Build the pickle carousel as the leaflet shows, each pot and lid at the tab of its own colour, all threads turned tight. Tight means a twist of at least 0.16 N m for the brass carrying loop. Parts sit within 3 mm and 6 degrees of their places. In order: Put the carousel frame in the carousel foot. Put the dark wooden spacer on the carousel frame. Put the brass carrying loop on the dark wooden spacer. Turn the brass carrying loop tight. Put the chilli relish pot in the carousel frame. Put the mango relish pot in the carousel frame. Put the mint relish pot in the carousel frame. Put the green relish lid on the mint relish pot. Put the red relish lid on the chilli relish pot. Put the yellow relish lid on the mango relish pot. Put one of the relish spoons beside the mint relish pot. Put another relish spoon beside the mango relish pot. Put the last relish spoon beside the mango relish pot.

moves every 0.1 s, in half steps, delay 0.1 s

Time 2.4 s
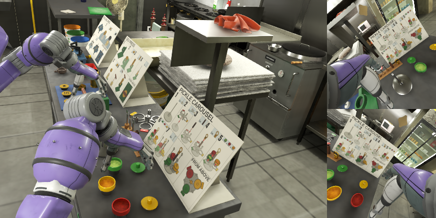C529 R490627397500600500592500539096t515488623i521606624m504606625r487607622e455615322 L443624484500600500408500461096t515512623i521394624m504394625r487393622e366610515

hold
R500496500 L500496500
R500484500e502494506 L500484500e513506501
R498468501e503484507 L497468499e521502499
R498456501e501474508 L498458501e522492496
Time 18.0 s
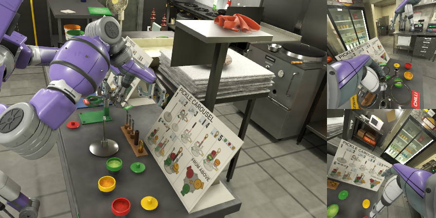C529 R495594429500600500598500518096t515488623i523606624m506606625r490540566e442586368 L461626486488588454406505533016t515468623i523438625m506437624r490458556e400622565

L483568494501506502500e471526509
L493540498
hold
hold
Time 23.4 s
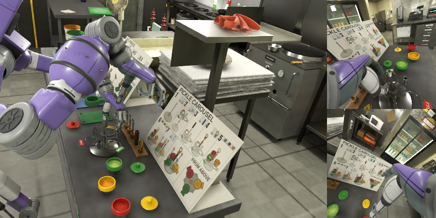C529 R495594429500600500598500518096t515488623i523606624m506606625r490540566e442586368 L469656489492595468406504535035t515478624i523428625m506428625r490460566e398631562

L573484519529496487500
L569492513530496489500
L565500508530496489500
L549516505524498491500
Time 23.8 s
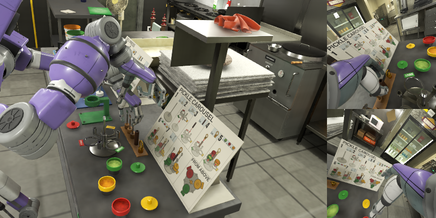C529 R495594429500600500598500518096t515488623i523606624m506606625r490540566e442586368 L484654494500599489406504533036t515479624i523428625m506428625r490460566e409627555

L529526502514498493500
L511520502
L503508501
L500502500
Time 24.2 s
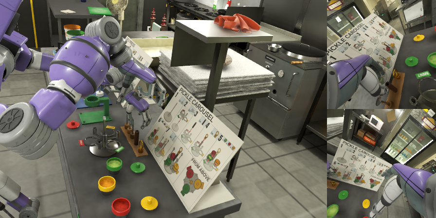C529 R495594429500600500598500518096t515488623i523606624m506606625r490540566e442586368 L490657495504600498405504532036t515479624i523428625m506428625r490460566e411628553

hold
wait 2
L500512500
L498526501
L497532499
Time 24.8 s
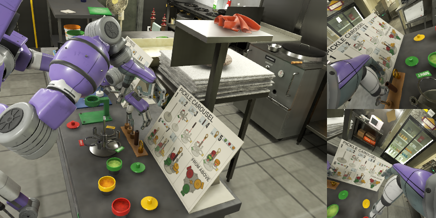C529 R495594429500600500598500518096t515488623i523606624m506606625r490540566e442586368 L490659495504600498405505532036t515479624i523428625m506428625r490460566e410630553

L500532500
L500532500
L500530500
L500518500
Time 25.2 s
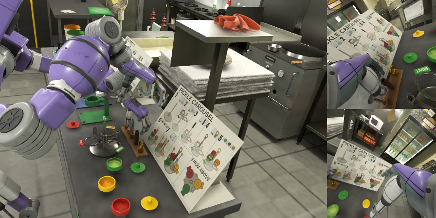C529 R495594429500600500598500518096t515488623i523606624m506606625r490540566e442586368 L490666495504600498405505532036t515479624i523428625m506428625r490460566e408633552

hold
hold
Lt500497500i500502500m500503500
Lt500492500i500508500m500509500
Lt500488500i500511500m500512500
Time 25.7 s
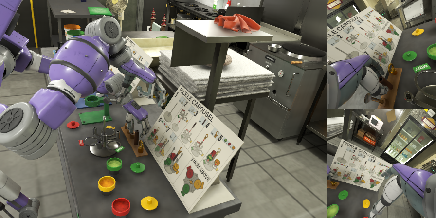C529 R495594429500600500598500518096t515488623i523606624m506606625r490540566e442586368 L490668495504600498405505532030t515476624i524431625m506431626r490460566e408633552

Lt500489500i500512500m500511500
Lt500496500i500505500m500506500
Lt500501500i500502500m500501500
Lt500496498i500501499m500502498r500500499
